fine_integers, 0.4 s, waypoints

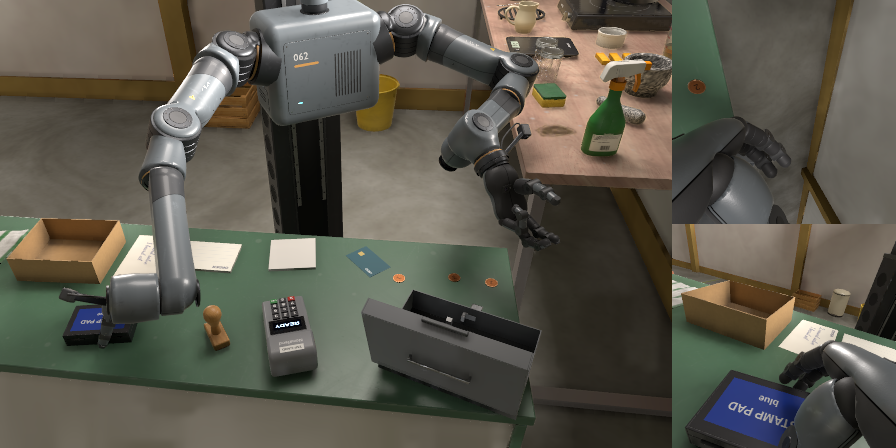R 489 -582 25, -21 -43 -88, -93 38 4, 83, tips 17 -2 124, 28 97 125, 6 97 125, -13 42 57. L 734 164 185, 99 7 14, -14 -1 99, 63, tips 17 -7 124, 27 -86 125, 6 -86 125, -13 -40 67. Camera 1315 -459 766, -75 29 -60, 38 92 -3
48909,-58235,2491,15117,-22182,3373,8261,1696,-212,12435,2818,9709,12485,560,9688,12508,-1343,4167,5732,73427,16359,18513,10705,11491,13225,6257,1701,-708,12374,2714,-8611,12484,560,-8618,12472,-1308,-3990,6657

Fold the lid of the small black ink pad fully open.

48860,-58313,2390,15300,-22476,3227,9213,1703,-798,12333,2806,10084,12482,560,10083,12491,-1333,3960,6502,73416,16366,18525,10704,11489,13226,6271,1708,-717,12377,2693,-8633,12483,560,-8582,12466,-1329,-3989,6586
